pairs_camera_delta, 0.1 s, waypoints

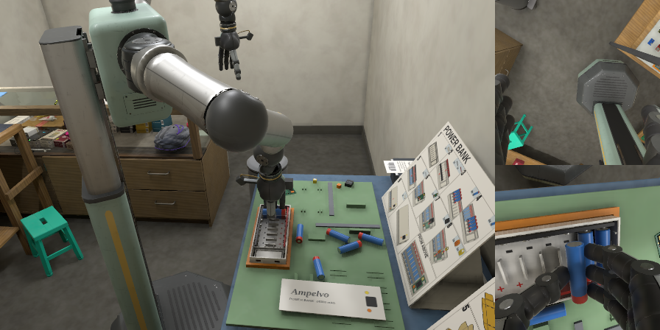R 74 129 1117, 10 70 71, 14 -71 69, 13, tips 0 -16 145, 23 15 147, 0 15 147, -23 15 147. L -60 -362 1498, 7 86 50, 34 45 -83, 126, tips 0 76 145, 23 -74 147, 0 -74 147, -23 -74 147. Base. Camera 735, -7 -86 -50

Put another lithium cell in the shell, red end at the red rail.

R: position x=-1 y=+5 z=+1 rotation rx=+0.0 ry=-0.4 rz=-0.4 grip=-13 thumb thumb_x=+0 thumb_y=+10 thumb_z=-4 index index_x=+0 index_y=-6 index_z=-2 middle middle_x=+0 middle_y=-5 middle_z=-1 ring ring_x=+0 ring_y=-6 ring_z=-2 | L: position x=+0 y=+0 z=+0 | base forward=+0 left=+0 turn_left=+0.0
